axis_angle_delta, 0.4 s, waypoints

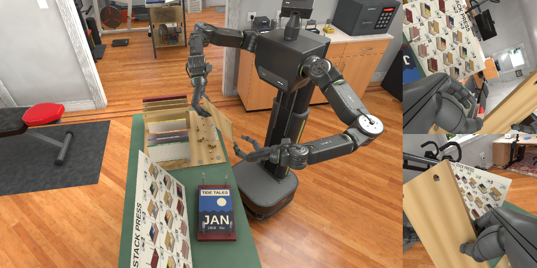R 588 97 335, -29 70 -65, 95 11 -31, 0, tips 14 33 104, 19 47 106, 3 45 104, -10 43 102, -23 44 91. L 570 255 295, 7 -98 17, -90 1 43, 24, tips 12 -21 104, 17 -57 106, 3 -57 105, -11 -58 102, -23 -60 92. Base. Camera 1044 705 922, -41 -61 -68, -82 57 -2

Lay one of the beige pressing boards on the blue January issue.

right position: 0.0 0.0 0.0; rotation: 0.85 0.52 0.02 0.5; gripper: 0.0; thumb: -0.2 2.7 -1.4; index: -0.2 -2.0 -1.0; middle: 0.0 -0.5 -0.3; ring: 0.1 -0.4 -0.2; little: -0.1 0.0 0.1
left position: -0.2 -2.4 0.5; rotation: 0.09 -0.30 0.95 1.7; gripper: 2.4; thumb: 0.0 0.0 0.0; index: 0.0 0.0 0.0; ring: 0.0 -0.1 0.0; little: 0.0 0.0 0.0
base: 0.0 0.0 0.0
